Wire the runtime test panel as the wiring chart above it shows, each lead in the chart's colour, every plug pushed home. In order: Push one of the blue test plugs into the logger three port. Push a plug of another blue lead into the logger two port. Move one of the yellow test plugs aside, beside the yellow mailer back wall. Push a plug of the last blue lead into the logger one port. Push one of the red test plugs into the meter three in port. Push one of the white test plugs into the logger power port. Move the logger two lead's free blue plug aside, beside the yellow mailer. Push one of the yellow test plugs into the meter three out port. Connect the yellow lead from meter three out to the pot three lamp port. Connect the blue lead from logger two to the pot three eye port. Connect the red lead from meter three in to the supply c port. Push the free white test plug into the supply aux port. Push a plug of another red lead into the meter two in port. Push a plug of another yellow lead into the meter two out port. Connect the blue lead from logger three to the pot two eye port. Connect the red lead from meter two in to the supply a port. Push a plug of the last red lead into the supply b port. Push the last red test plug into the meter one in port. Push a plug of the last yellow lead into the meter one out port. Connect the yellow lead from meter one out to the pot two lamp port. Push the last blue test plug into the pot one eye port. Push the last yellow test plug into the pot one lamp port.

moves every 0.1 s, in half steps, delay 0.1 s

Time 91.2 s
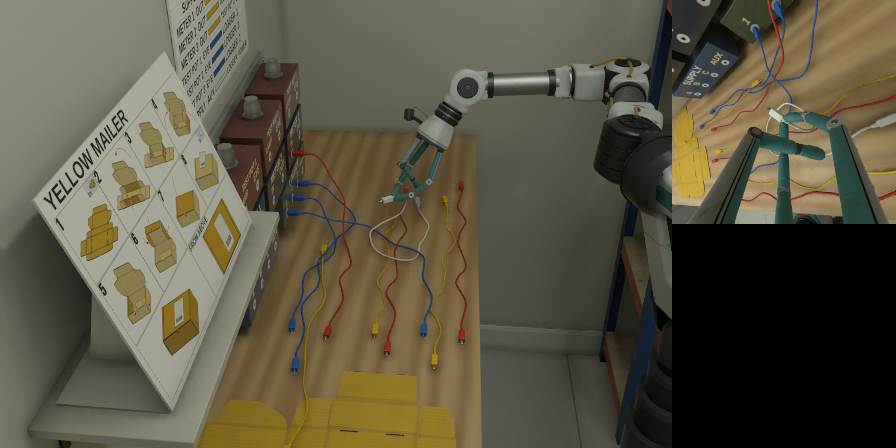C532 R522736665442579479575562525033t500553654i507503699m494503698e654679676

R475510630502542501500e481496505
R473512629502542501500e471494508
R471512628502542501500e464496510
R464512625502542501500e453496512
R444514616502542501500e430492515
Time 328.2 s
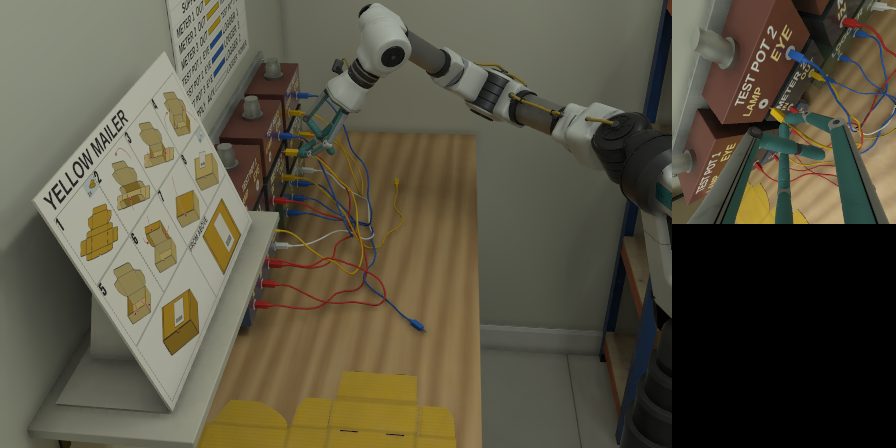C532 R472691629439579508578562489033t500553654i507504698m493504698e577680666

R472508494
R482506497
R486504497501500503500
R486498499
R488490504
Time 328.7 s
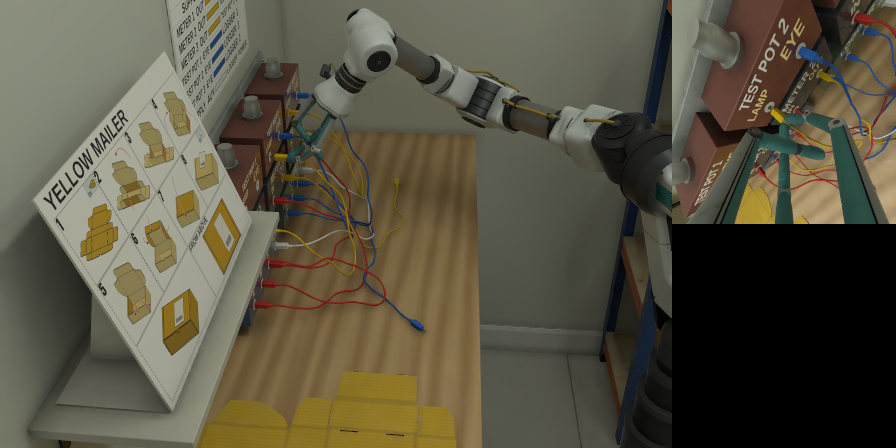C532 R466693628439579509578561489035t500553654i506506698m493506698e574682664

R492486505
hold
hold
hold
hold
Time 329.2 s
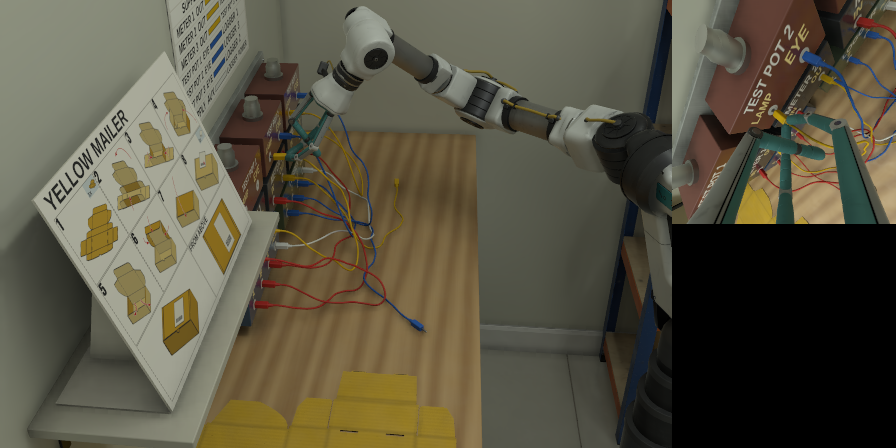C532 R466691629439579509578561489036t500553654i507507698m493508698e573682663

hold
hold
hold
hold
hold
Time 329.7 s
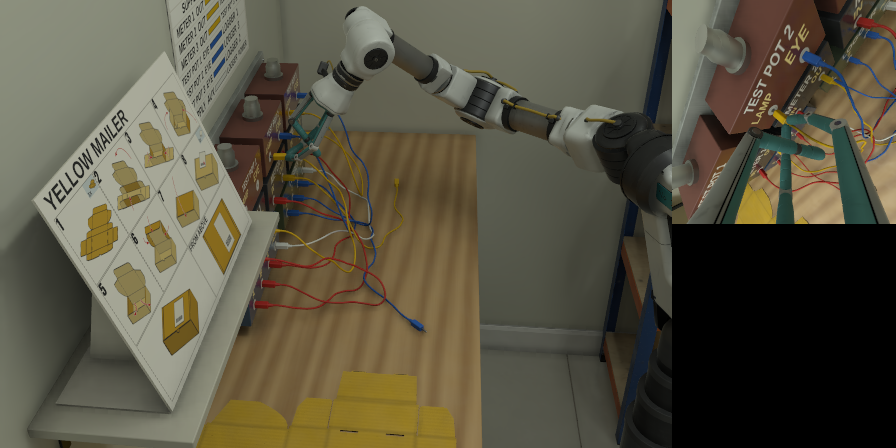C532 R466691629439579509578561489036t500553654i507508698m493508698e573682663

hold
hold
hold
R494494498
R487492499
R478488500
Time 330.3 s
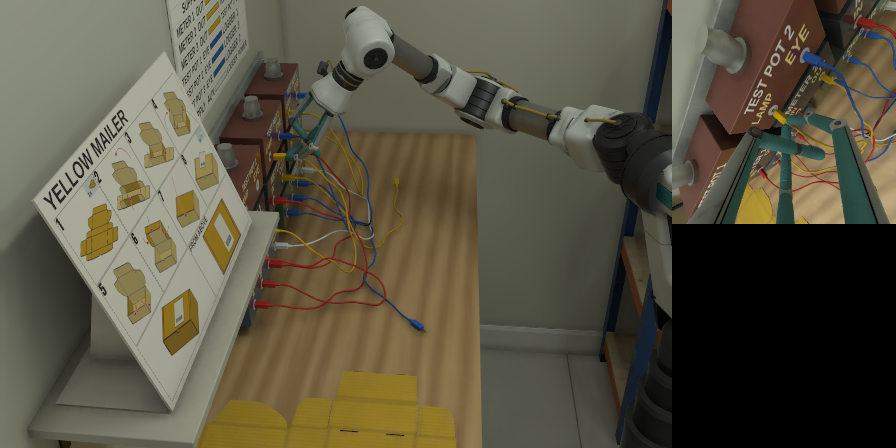C532 R465691629439579509578561489037t500553654i507508698m493509698e572682663

R471488502
R470486501
R469488503
hold
R482502502
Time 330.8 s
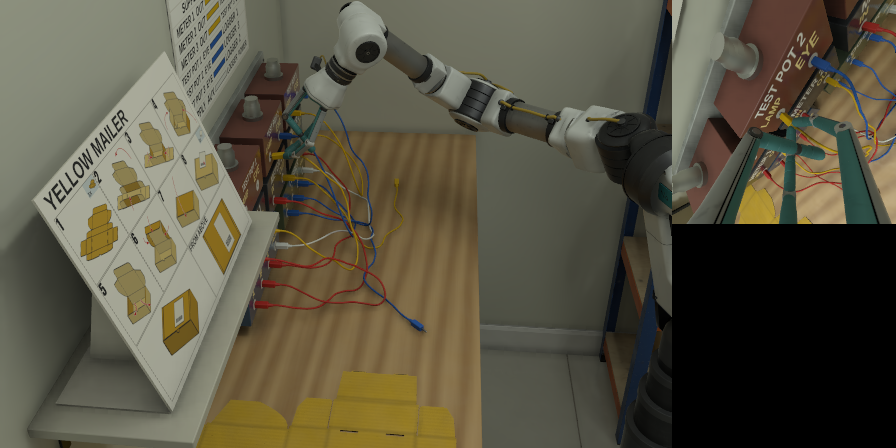C532 R463688629440580509579560489050t500553654i507519699m493519699e568682660

R503514499
R519522497
R519520497
R511510498i484492494m516491494
Ri485498495m516496495
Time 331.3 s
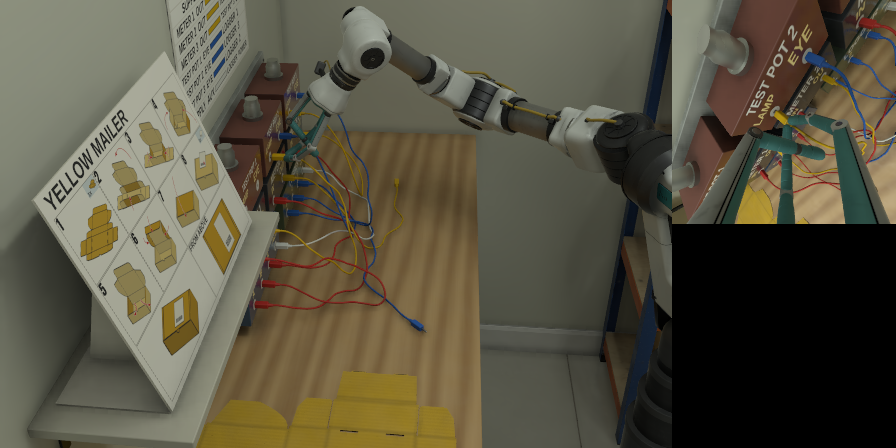C532 R465692629439579509578561489038t500553654i506509698m493510698e572682663

Rm515498495
Rm515497495
hold
hold
hold
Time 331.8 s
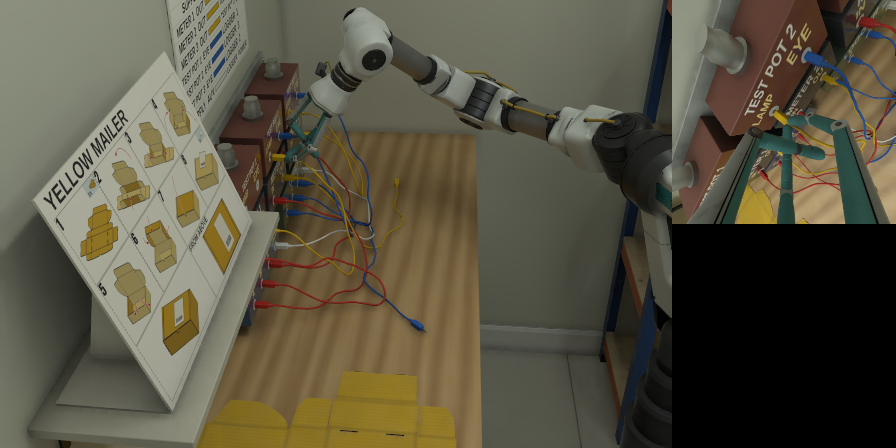C532 R465692629439579509578562489039t500553654i506510698m493511699e572682663

R494490500
R485486500
R478482502
R475484503
R475488503
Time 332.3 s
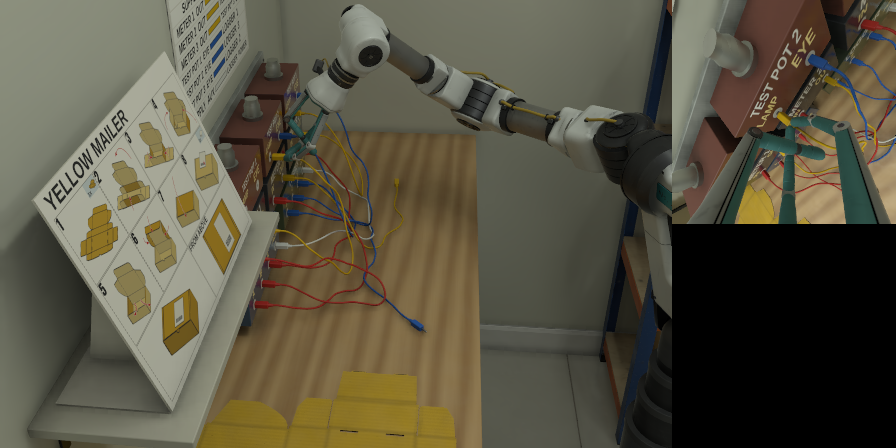C532 R463690629440579509579561489047t500553654i507517699m493518699e570682661

R477492504
R481496503
Rm515487494
R490500503i486487495
R495506502m516485494
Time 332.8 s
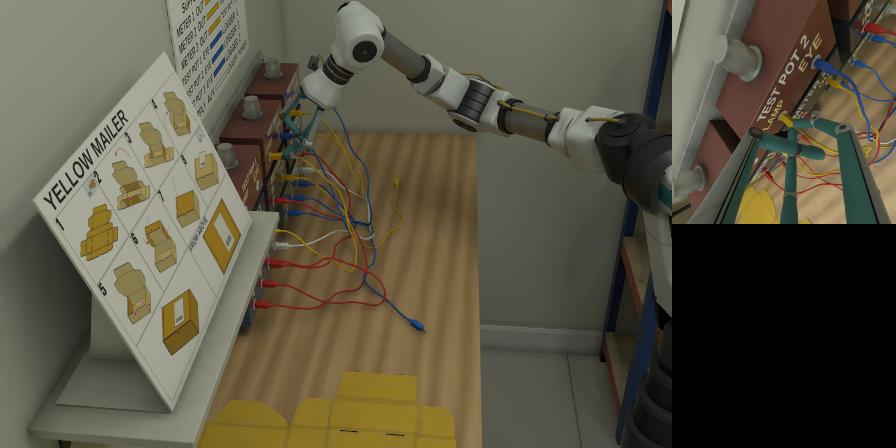C532 R462689629440580509579561489051t500553654i506520699m492520699e568682660

R511512500
R525518497
R525514497
hold
hold
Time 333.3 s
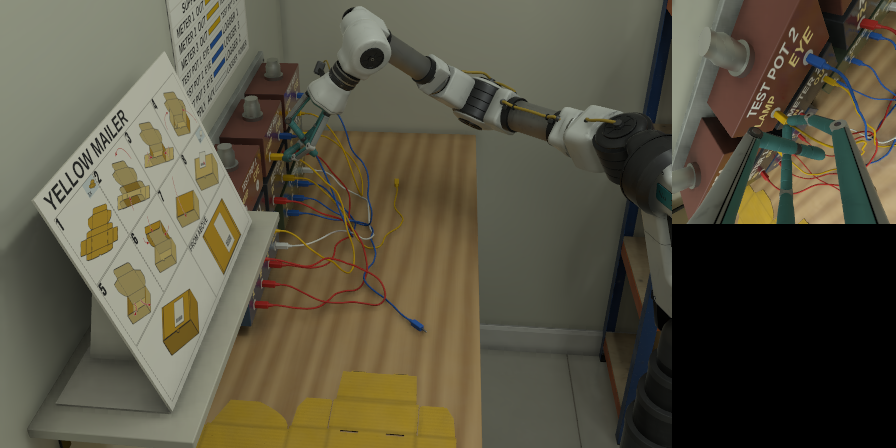C532 R464692629439579509578562489036t500553654i505508698m492509699e572682663

R505498498
Ri487500496m516498495
hold
Ri504502500m496495501
Ri505503500m495492502
Ri507504500m494490501
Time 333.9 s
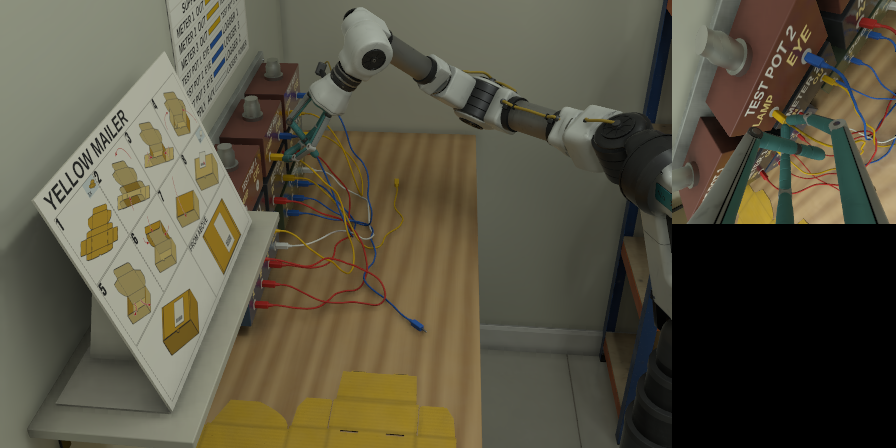C532 R465692629439579509578562489038t500553654i508508698m489506700e573682663

Ri503502500m496491500
Ri499499500m502495498
Ri496498500m505503499
Ri497497500m505507499
Rm507512499
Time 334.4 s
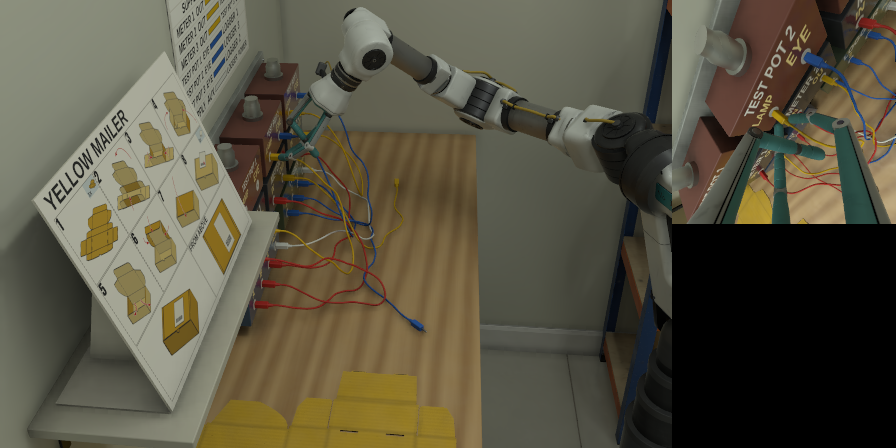C532 R465692629439579509578562489039t500553654i508509698m488500700e573682663

Rm507513499
Rm509512498
Rm505505499
Rm503498499
Ri499500501m500488500
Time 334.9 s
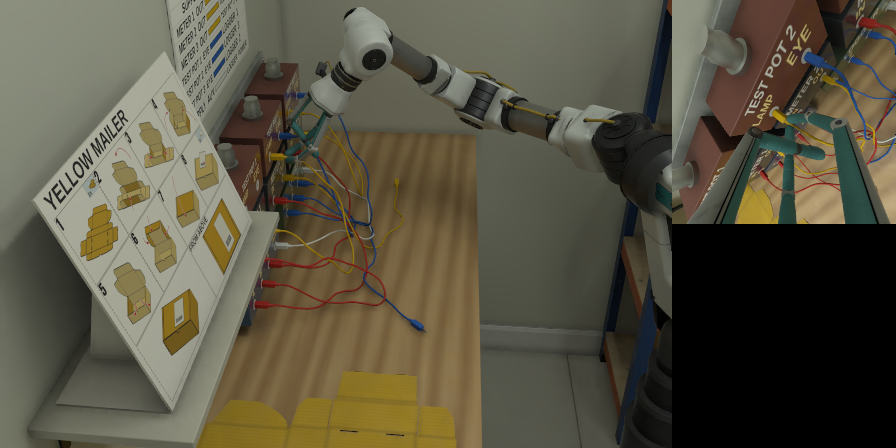C532 R465692629439579509578562489040t500553654i508507698m493514699e573682663

Rm499483500
R503494497i498501501m500483499
R511478498m499485498
R520460497500498500500m499488498
R536444497500488500500i500500499m501494497
